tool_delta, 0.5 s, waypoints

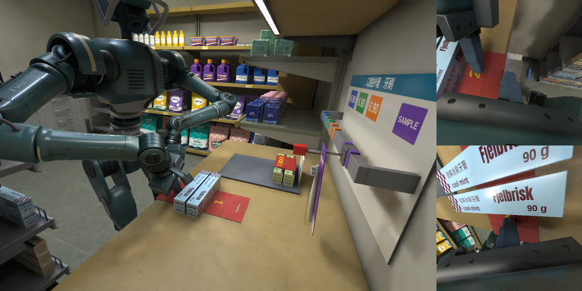R -115 353 539, 18 85 49, -29 52 -80, 0. L -175 344 580, -10 73 -67, -92 19 34, 0. Base. Camera 372, 1 34 94, 100 -4 0

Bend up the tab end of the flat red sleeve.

R503506508500500500503 L488498523514496512501 B500500500
